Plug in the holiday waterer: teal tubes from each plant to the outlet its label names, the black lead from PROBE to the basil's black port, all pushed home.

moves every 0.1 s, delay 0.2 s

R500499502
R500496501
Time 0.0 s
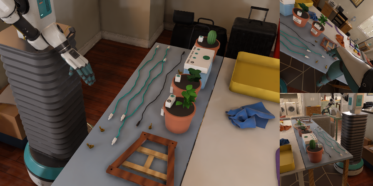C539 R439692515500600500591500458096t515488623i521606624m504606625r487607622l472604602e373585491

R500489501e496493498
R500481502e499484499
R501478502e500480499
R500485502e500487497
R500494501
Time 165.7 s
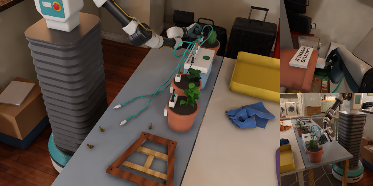C539 R605719664594533487521477595000t507539603i519557607m507545562r489543556l478542551e510683594

R505506501489499503500
R504503501492499502500
R504503501495500500500
hold
hold
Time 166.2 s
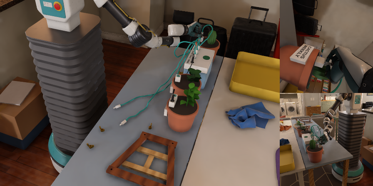C539 R605718664592535483521491597000t511538604i519558607m507545562r489543556l478542551e509684593

hold
Rt505513492i502485491
R505504501t499500500i500499500
Rt500498500i500502500
Rt500495501i499503499
Rt502492500i499506499m500499503r500499502l500499501
Rt505492502i498507500m500499506r500499504l501498505
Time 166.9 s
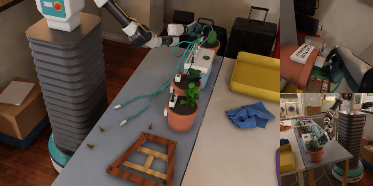C539 R604718663592534483521491597002t510536604i519560608m507545562r489543556l478542551e508684593

Rt506495501i499504500l500499504
Rt504499501i499501500m500500506r500499506l501498504
Rm500500506l501499504
Rt501501500r500499504l501499504
R505503501499500500500r500499503
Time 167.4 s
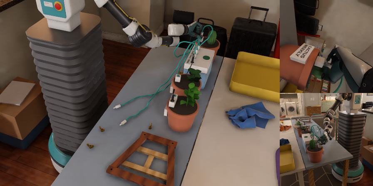C539 R605718664592534483521492597012t516528606i518566607m507544570r490541562l478539556e508684593

R504501502498500500500m499500502r500500502
R504499502497500501500m499500502l500500501
R503499501496500501500
R503499501496500500500
R502499502496500500500
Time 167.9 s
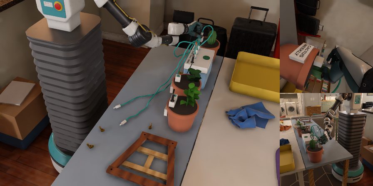C539 R605716664592535482521495598011t517528606i517566607m506543574r490541566l478539559e508685593

R503500502497500500500
hold
hold
R505503501t500497500i500502500
R506503501
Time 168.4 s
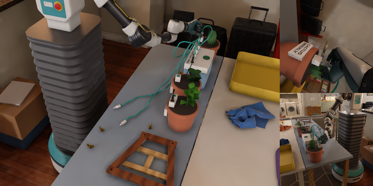C539 R604715664592534480521500598011t517528606i517566607m506543574r490541566l478539560e508685593

hold
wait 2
Rt500505500i500495500
hold
Ri500495500
Ri501495500
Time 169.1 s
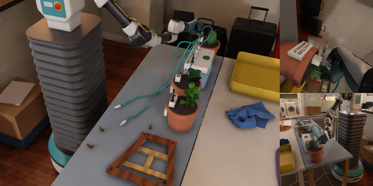C539 R605715664592534480521500598014t517526606i517567608m506544575r490541566l478539560e508685594

Rt500497500i501495500
Ri500495500
Ri500495500
Ri500495500
R504503501i501495500
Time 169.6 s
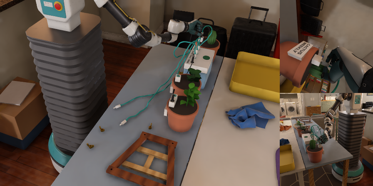C539 R605715664592534480521500598009t517527606i518559608m506543574r490541566l478539560e508685594

Ri501494499
Rt501503500i501497498m501500500
Rt501513496i502489492m500500497r500500498l501501498
Rt502523489i504481484r500500497
Rt503528483i505476478m500500497l501501497
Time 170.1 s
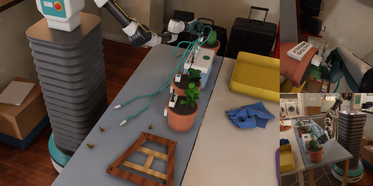C539 R605715664592534480521500598005t517528606i519554608m506543574r490541566l478539560e508685594

Rt503525484m500500497r500500497
Rt504527482i506472477m500500497r500500497l501500498
Rm500500497l500500498
Rt504525482i507471476m500500497r500500497l500500498
hold
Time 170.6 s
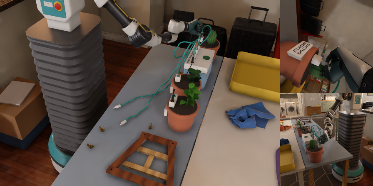C539 R605715664592534480521500598000t517534606i519555608m506544569r490541562l479540556e508685594

Rt505523484i508470473m500500497r500501497l500501498
R505507500504501499500
R505513499508501498500m500500497r500501498l500501498
R505515499507500499500
hold
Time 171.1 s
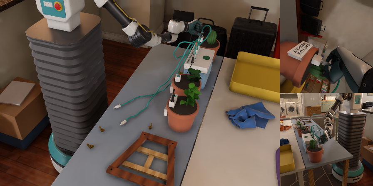C539 R605715664592534481522496598000t516535605i518556609m506544565r490541558l478541553e509684593

Ri508469472m500501499r500501499l500501499
hold
hold
R504515498503501500500
R504517497505501499500
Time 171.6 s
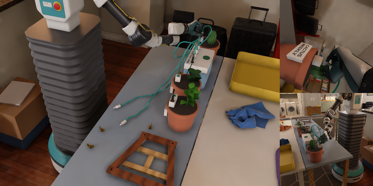C539 R605716664593534483521491597000t515536605i518557609m506545563r490542556l478542551e509684593

Rt507523484i508470475r500501499
hold
hold
R505518498502500500500
R506521497504500499500
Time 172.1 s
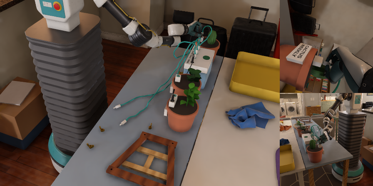C539 R605716663593534484522486597000t513537604i518557609m506545563r490543556l478542551e510683593

hold
R505519498
Rt509520488i508469474
hold
Rt509520489i508468473
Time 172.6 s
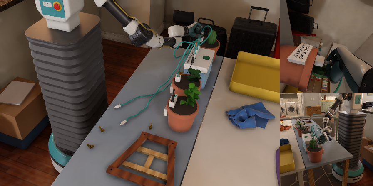C539 R606717662593533485522482596000t512540600i518557609m506545562r490543556l478542551e510682593

R503518500500499500500
R505521499502500500500
R506523498502500500500
hold
hold
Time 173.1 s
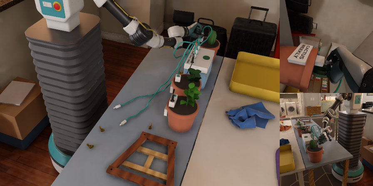C539 R606718662594533486521478595000t511540600i518557610m506545562r490543556l478542551e511682593

hold
R506523497
R506525496
R506525496499500501500
Rt510520489i509469471
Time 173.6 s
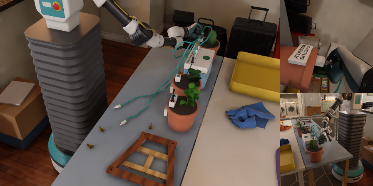C539 R606718662594532487521478595000t511540600i518557610m506546561r490543556l478542551e511682593

Rt510521488i509469469
hold
hold
R505521497
R504521497
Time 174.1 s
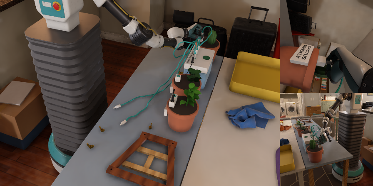C539 R606719662594531487521478595000t511540601i518555611m506546561r490543556l478542551e511682593

R504521498
R505521500
hold
R505520498
hold
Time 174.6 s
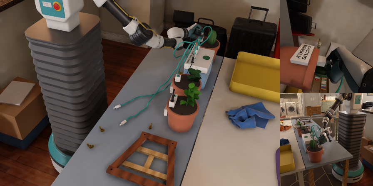C539 R606719662594531486521478595000t511541601i518555611m506546561r490543556l478542551e511682593

hold
R504515499494500504500
R504511501489500505500
R504506502489500504500
R503503502492500503500
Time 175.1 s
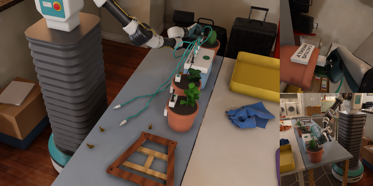C539 R606719662593533484522486597000t512541601i518555612m506546561r490543556l478542551e510683593

R502503502496500502500
R502503502
hold
hold
R503504503t507520488i508471470m500500502r500500501
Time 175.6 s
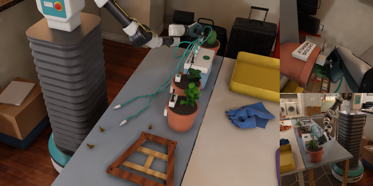C539 R606718662592533481522494597000t514540601i518555612m506546561r490543556l478542551e509684593

R504504504t506511497i505482483m500498504r500500503l501498502
Rt504497503i501500493m500499507r500496505l501497504
R504503504t503490506i499511496m500498509r500497508l501498507
R504502504499500501500t503488504i499511495m500499513
R503500503498500501500t502490502i499509497m500499511r500500504l500500504
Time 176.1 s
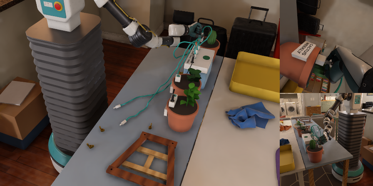C539 R606718662592533482522494597000t516537604i518557611m506545563r490541560l478540554e509684593

R503498502497500501500t501496500i500503500m500500509r500500502
R504498501497500501500t500501500i500500501m500501506l500500501
R504499502497500501500i500498501
R503499502497500501500
R503500502m500500499
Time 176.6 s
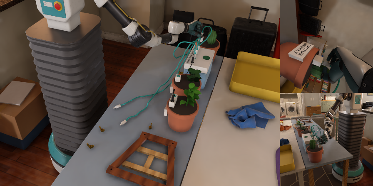C539 R605716664592534481521498598012t518528607i518566607m506544578r490540566l478539559e508685594

R503501502
Rm500499498
Rm500500498
Rm500500498
Rt500505499i501495500
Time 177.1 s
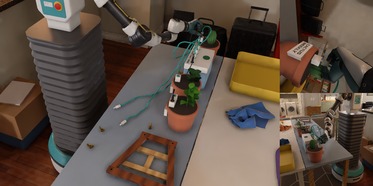C539 R605715664592535480521500598011t518529607i517565607m506544576r490540566l478539559e508685594

Rm500500499
Rt500502500
Rt500498500i500495500
hold
Rt500498500i500495500
Ri501495500
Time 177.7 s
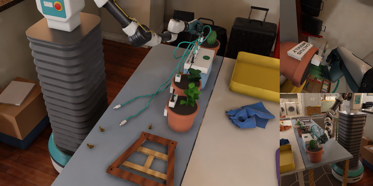C539 R605715664592535480521500598006t517531607i518560608m506544574r490540566l478539559e508685594

Ri500498500
Rt501512495i502491494m500500498r500500499l501500499
Rt503523488i504482486m500500497r500500497l501500497
Rt504530481i506476479m500500497
Rt504527482m500500497r500500497
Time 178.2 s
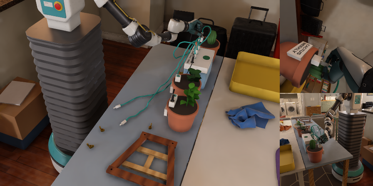C539 R605715664592535480521500598003t518531606i519555607m506544573r490540565l479539559e508685594

Rt504528482i506474479m500500497r500500497l500500498
Rt504527481i507474478m500500497l500500498
Rm500500497r500500497l500501498
hold
Ri507473477m500500497r500501497l500501498
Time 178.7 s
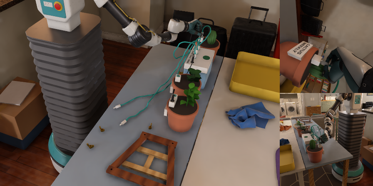C539 R605715664592535480521500598000t517535606i519556608m507544567r490540560l479540554e508685594

hold
R504504501501500499500m500500497l500501498
R504506501503500499500m500501498r499501499
R505509500506501498500
R505514499507501498500
R505515499505500499500m500500499r500502499l500500499
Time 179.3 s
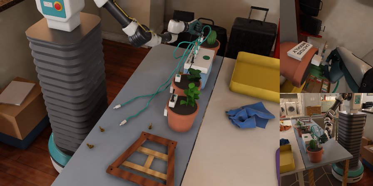C539 R605715664592534481521496598000t516535606i519556608m507545563r490541557l478541552e508684593

R505514500
hold
hold
R504515499502501500500
R504517498504501500500
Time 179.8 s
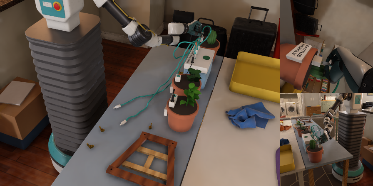C539 R605715664593534483521491597000t515536605i518557608m507545563r490543556l478541551e509684593

R504517497504500500500
R504517498
hold
hold
R504516498499500500500
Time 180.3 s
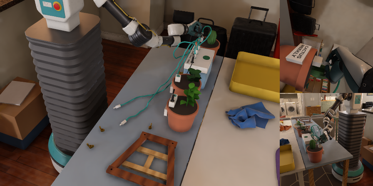C539 R605716663593534485521486597000t513536605i518557608m507545563r490543556l478541551e510683592

hold
hold
R505518498501500500500
R506520497503500499500
R506520497
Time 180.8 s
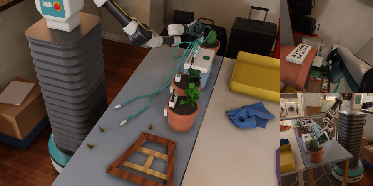C539 R605716663593534485521485597000t513537605i518557608m507545563r490543556l478541551e510683592

hold
hold
R505522498501500500500
R504524498503500500500
hold
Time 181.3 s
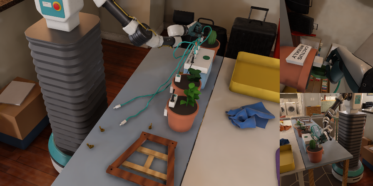C539 R605716663593533486521481596000t511538604i518558607m507545563r490543556l478541551e510682593

hold
hold
R504524497
R504526497
hold
hold
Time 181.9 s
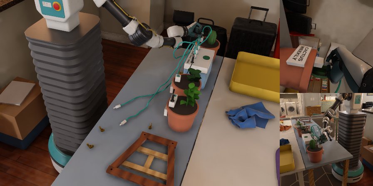C539 R605717663594533487521477595000t509538603i518558607m507545563r490543556l478541551e510682593

Rt512522485i507471478
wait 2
R504522498
R504523498
hold
R504522500
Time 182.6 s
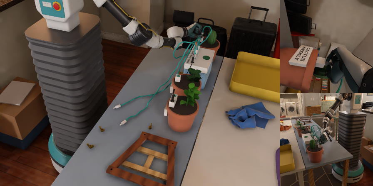C539 R605718663594533487521478595000t509539602i518558608m507545563r490543556l478541551e510683593

hold
R503521499
hold
hold
R504515499493500502500
R505509500488500503500
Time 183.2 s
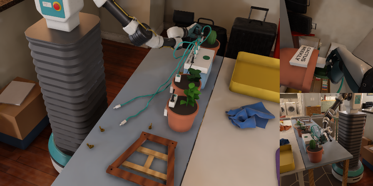C539 R605719663593533487521478595000t508539602i518558608m507545563r490543556l478541551e510683593

R505505501488500503500
R504502501492500501500
R504502501495500500500
hold
hold
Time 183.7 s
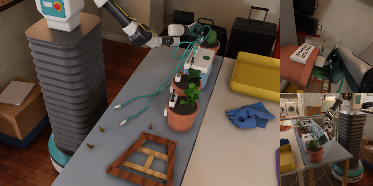C539 R605718663592535483522491597000t512538603i519558608m507545563r490543556l478541551e509684593

hold
Rt504512494i503483491
Rt499500500i500499500
Rt500498500i500502500
Rt500496500i499503499
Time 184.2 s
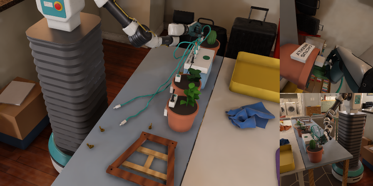C539 R605718663592534482522493597000t512538603i519559609m507545563r490543556l478541551e508684593

Rt501492501i499506498m500499503r500499502l500499501
Rt504491503i499506498m500499506r500500504l501497503
Rt505494503i500504499m500500507r500499503l501498505
Rt504499502i500501500m500500506r500498506
Ri500499501m500500502r500498505
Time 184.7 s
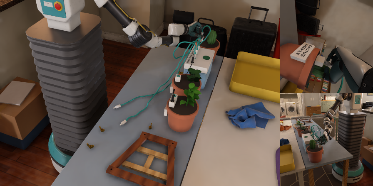C539 R605718663592534482522493597011t514528605i517566607m507544567r490542559l478539553e508684593

Rt501501500m499500503r500499505l500501503
R505502502i500499500m499500504r500500502l500500504
R504498502498500500500r500500502l500500502
R503494502497500500500m500500505l500500501
R503493502497500501500l501500501
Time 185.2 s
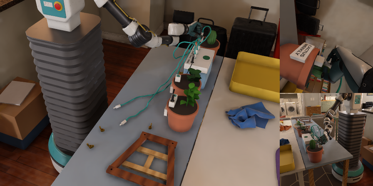C539 R605717663592534482522494597011t517529606i517566608m506543573r490540565l478539559e508684593

R502493503497500501500m500500501
R502493503496500501500m500500499
R502495502
R503498502
hold
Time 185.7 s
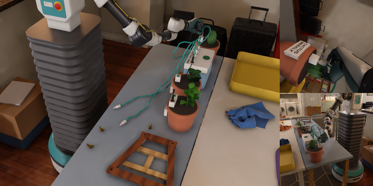C539 R604711664592535480521500598011t517529606i518566608m506543575r490540566l479539560e509684592

hold
hold
R505504500
R507504499
hold
hold
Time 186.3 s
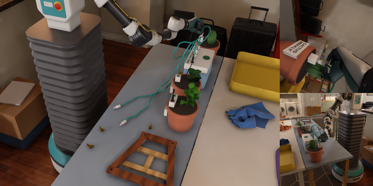C539 R605711664592535480521500598011t517529606i518566608m506543575r490540566l479539560e509683592

hold
Rt500505500i500495500
hold
Ri500495500
Ri500495500
Rt500501500i501495500
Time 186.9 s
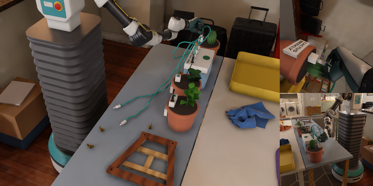C539 R605711664592534480521500598004t517533606i518561608m506543575r490540566l479539560e509683592

Rt501502500i501495500
Rt501503500i501494500
Rt500498500i500495499
Rt500501499i500497498m500501499
Rt500506497i501494496m500500497r500500497l500500498
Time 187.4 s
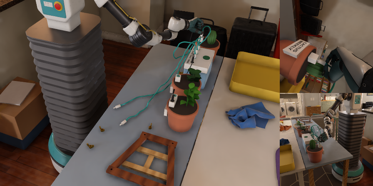C539 R605711664592534480521500598000t518534607i519555609m506543575r490540566l479539560e509683592

Rt501511495i502491494m500500497
Rm500500497r500500497l501500497
Rt501510495m500500497r500500497l501500497
Rt501509496i502492495m500500497r500500497
Rt501510495i502491495m500500497r500500497l500500498
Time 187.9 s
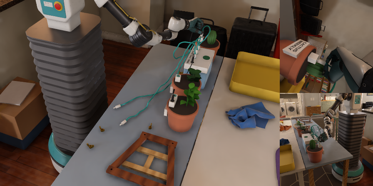C539 R605711663592534480521500598000t518535606i519554608m506543570r490540563l479539556e509683592

Rm500500497r500500497l500500498
R503505501499500500500m500500497l500500498
Ri498490494m500500497r500501497l500501498
hold
R503506499m500501498l500501498
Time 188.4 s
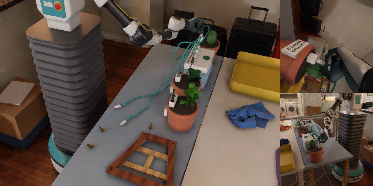C539 R605711664592534480521500598000t519536606i523554609m506543566r491540558l479540553e509683593

R504506499503500500500t501514492i499486490r499501499l500501499
R505507498508501498500t501518489i499482487m500501499
R506508498512501497500t502518489r499502499
R506508500513500497500i503482487l500501499
R505509501511499498500m500500499
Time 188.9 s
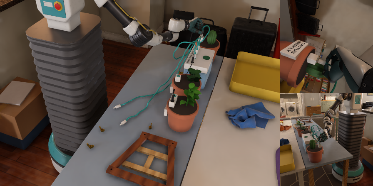C539 R606711663593534483522489597000t517538605i519553608m506545563r490542556l478541552e510682591

hold
hold
hold
R502509502502500499500
R500511502504500499500
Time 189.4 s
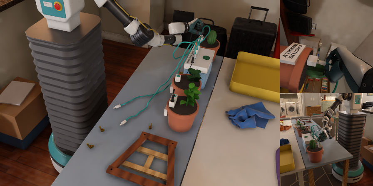C539 R606712664593534487521480596000t516538604i519553608m506545563r490543556l478542551e511681590

R500511502
hold
hold
hold
R504513500505500499500
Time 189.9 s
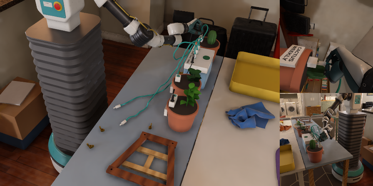C539 R605712664594533488521476595000t515539603i519553608m506545563r490543556l478542551e511681590

R504516499510500498500
R504516499509500498500
hold
hold
hold
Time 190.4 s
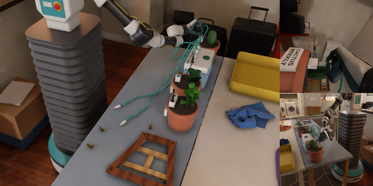C539 R605712664594532491520465592000t513540603i519554608m506545563r490543556l478542551e511681591

R504519500505500499500
R504522500510500498500
R503522499508499499500t507514493
hold
hold
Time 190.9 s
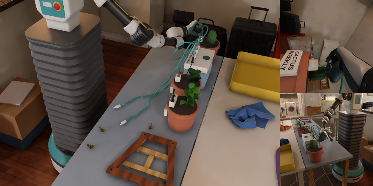C539 R605713664595530494519456587000t512541602i519554608m506545563r490543556l478542551e511681592

hold
R501520502
R501518502496500501500
R501513503490500502500
R501509503486500504500
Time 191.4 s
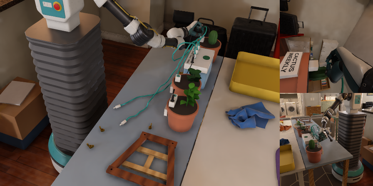C539 R606713664595530494519456588000t511541602i519554608m506545563r490543556l478542551e512681592

R501504504485499504500
R501502504487499503500
hold
hold
hold
